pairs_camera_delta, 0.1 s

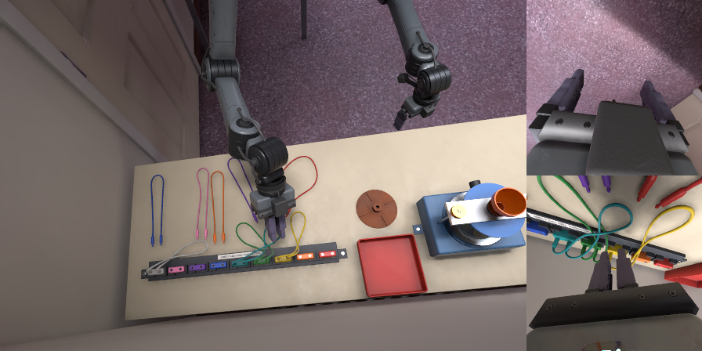R 32 142 798, 11 88 46, 90 -28 34, 14. L 496 -191 1094, 12 35 93, -89 45 -5, 94. Base. Camera 1638, -12 -35 -93

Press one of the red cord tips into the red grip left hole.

R: position x=+4 y=-24 z=+6 rotation rx=-3.3 ry=-25.1 rz=-9.2 | L: position x=+0 y=+1 z=+0 | base forward=+0 left=+0 turn_left=+0.0
